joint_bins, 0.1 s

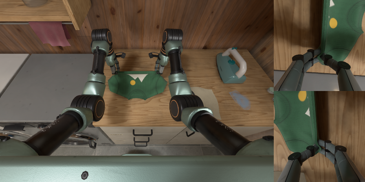R joints 43 -10 69 -1 -110 7, 622 -131 954, 3 12 -99, 100 -1 3, 0, tips 0 -9 145, 12 3 146, -12 3 145. L joints 44 -10 69 0 -111 7, 620 125 954, 2 -13 -99, -100 -1 -2, 0, tips 0 9 145, 12 -3 146, -12 -5 146. Torso joints 752. Base. Head 0 57. Camera 125 0 1500, 54 0 -84, 0 -100 0

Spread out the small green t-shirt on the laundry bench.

128 128 126 128 129 128 0 128 128 128 128 128 128 128 128 128 129 128 126 128 130 128 0 128 128 128 128 128 128 128 128 128 128 128 128 128 128 128
